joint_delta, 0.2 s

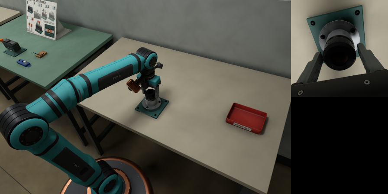R joints 6 -17 118 0 79 168, 480 -41 98, 0 0 -100, 12 -99 0, 68. Camera -106 -589 881, 50 50 -71, 62 -78 -11

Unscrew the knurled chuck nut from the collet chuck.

R500500500500500501460
